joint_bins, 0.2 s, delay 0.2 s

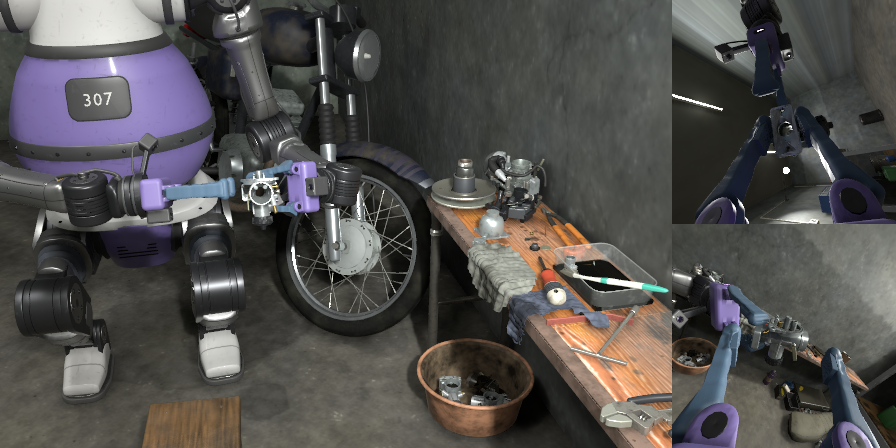R joints 40 0 -59 67 -54 32 -111, 495 214 209, 10 99 2, 93 -10 34, 100. L joints -7 12 18 95 117 -69 -19, 462 269 186, 59 -77 24, 36 -1 -93, 28. Torso joints 5. Camera 1535 204 615, -89 16 -42, 19 98 -3

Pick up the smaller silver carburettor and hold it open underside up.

128 128 128 128 128 128 128 255 128 128 128 129 128 128 128 0 128
